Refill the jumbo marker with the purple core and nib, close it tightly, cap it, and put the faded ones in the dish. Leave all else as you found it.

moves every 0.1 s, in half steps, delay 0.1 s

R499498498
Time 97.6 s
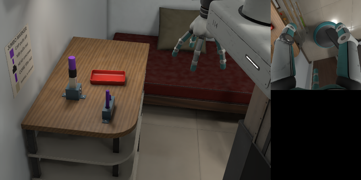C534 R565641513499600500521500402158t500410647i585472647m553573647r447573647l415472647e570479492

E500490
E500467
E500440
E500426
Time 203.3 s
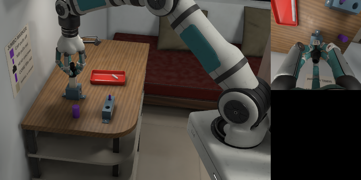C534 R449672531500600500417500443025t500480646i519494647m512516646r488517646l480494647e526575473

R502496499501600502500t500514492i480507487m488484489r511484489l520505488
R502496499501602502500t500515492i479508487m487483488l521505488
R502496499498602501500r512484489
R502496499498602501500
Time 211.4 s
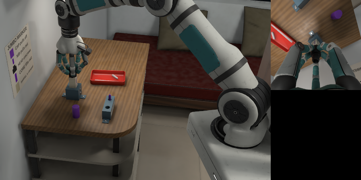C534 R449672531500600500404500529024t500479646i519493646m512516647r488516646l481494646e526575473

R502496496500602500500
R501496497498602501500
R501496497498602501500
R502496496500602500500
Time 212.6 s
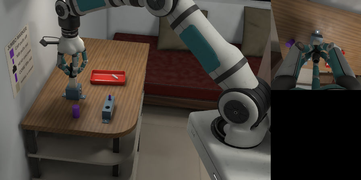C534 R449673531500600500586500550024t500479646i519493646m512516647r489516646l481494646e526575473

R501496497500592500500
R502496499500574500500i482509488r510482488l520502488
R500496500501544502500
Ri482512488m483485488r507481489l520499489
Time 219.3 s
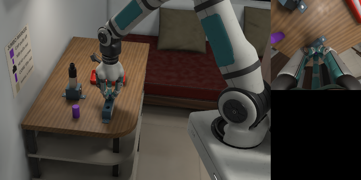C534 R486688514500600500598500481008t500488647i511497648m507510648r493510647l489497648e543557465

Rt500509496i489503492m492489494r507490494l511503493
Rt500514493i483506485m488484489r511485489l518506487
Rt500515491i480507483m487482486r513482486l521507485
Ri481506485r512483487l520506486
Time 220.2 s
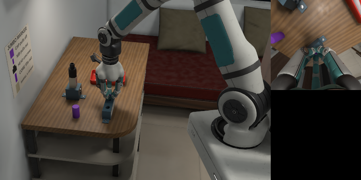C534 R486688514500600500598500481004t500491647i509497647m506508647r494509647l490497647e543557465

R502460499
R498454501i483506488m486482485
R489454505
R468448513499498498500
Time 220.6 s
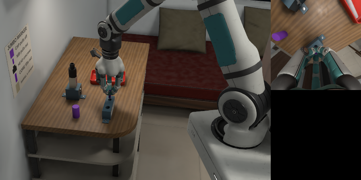C534 R486681515500600500598500481004t500491647i509497647m506508647r494509647l490497647e546555462

R448440523499496498500
R437436528500494500500t500515491i483505489r512483487l518505488
R434436530
R432438531498496501500
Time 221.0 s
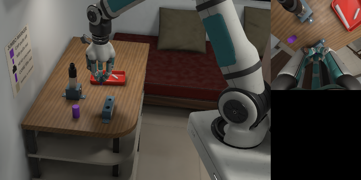C534 R474668520500600500599500484004t500491647i509497647m506508647r494509647l490497647e542557463

R429440530498496501500
R424450533501496502500i484506490l518506488
R424462533501496502500
R437478528500496500500
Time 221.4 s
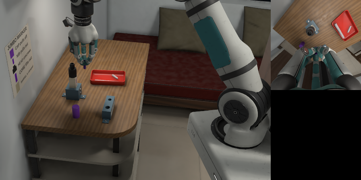C534 R457656527500600500599500487004t500491647i510497648m506508647r494509647l490497647e533565469

R456490520
R478496509
Ri485505490m485482484l518505488
hold
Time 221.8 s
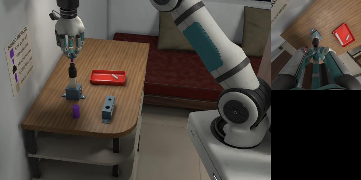C534 R449654531501600500599499488004t500491647i510497648m506508647r494509647l490497647e529571471

hold
R502504499501500502500
R503510501
R504512500
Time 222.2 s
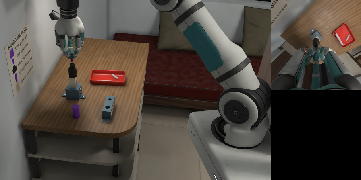C534 R449655531500600500599500488004t500491647i510497648m506508647r494509647l490497647e529571471

R503512498t500516490m485481484r512482486l517505489
R501514497
R502516499
R502514499
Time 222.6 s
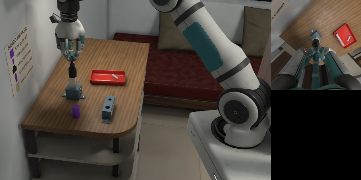C534 R449659531500600500599500488004t500491647i509497648m506508647r494509647l490497647e528571472

R502510499
R503506498
hold
hold
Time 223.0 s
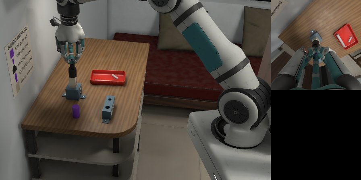C534 R449661531500600500599500488004t500491647i509497648m506508647r494509647l490497647e528572472

R502500499
hold
R502506499i486505491m485480483r513482486
R503512498
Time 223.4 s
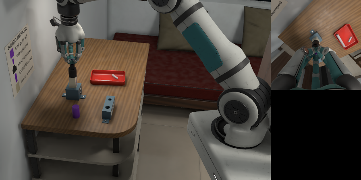C534 R449661531500600500599500488004t500491647i509497648m506508647r494509647l490497647e528572472

R503516498
R502522499
R502526499t501517489l516505490
R502528499t500514492i481506486m487483487r512484488l519506487
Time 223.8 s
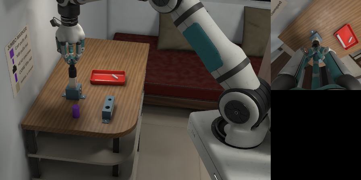C534 R449661531499600501599501488004t500491647i509497648m506508647r494509646l490497647e528572472

R502530499
R502528499
R502520499
R502510499
R502502499
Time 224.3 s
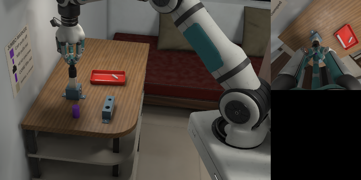C534 R449661531499600501599501488004t500491647i509497647m506508647r494509647l490497647e528572472

R502496499
R502494499
hold
hold
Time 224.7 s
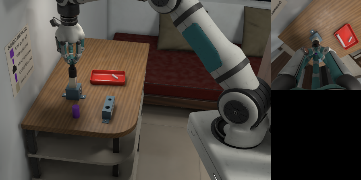C534 R449661531500600500599500488005t500491647i509497647m507508648r494509647l490497647e528572472

Rt500507496i490503494m493491494r506491494l510503494
Rt500499500i500500501m500499500r500499500l501500500
Ri501500500m500501500r500501500l499500500
hold
Rt500500499i500500499m500500499r500500499l500500499
Rt500499499i501500499m501500499r500500499l500500499
Rt500495499i505498499m503504499r497503499l496498499
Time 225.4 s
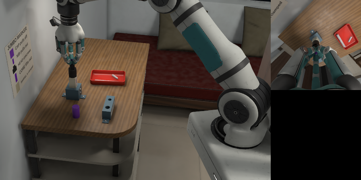C534 R449661531500600500599500488009t500488647i511496647m508510648r492511647l488496648e528572472

Rt500492500i507498499m505507499r495507499l493497499
Rt500492500i507498499r494507499
Ri505498500r497504500
R503498498t500498500m501501500
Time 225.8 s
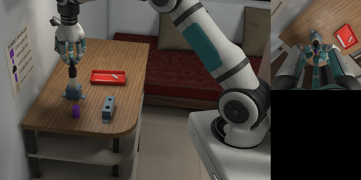C534 R449661531500600500599500488025t500480647i518494646m512516647r488517646l482494646e528572472

Rr500499501
hold
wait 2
R502480499
R503464498t500499500i502500500m501501500r499502500l498500500
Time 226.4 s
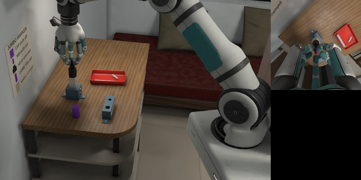C534 R449659531500600500599500488025t500479647i519493646m513517647r488516647l481494647e528571472

R504460495t500495500i505499500m503504500r497504500l495499500
R504466491t500492500i508498500m505507500r495507500l492497500
R507476474500496500500t500491500i508497500m505507500r495507500l491497500
R513488457500494500500
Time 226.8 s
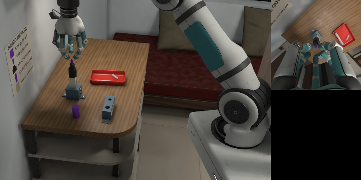C534 R449653529500600500599500489040t500472647i526492646m517522647r483522647l474491646e530568469

R514500447500494500500
R514514444500494500500
R514538439500492500500m500501500
R516560438500492500500
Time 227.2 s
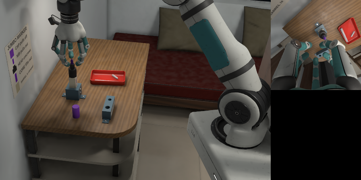C534 R452657516500600500600500495046t500469647i529490646m518525647r482525647l471490646e533562463

R515574441500492500500
R515580448500492500500
R512580452500492500500
R512578455500494500500
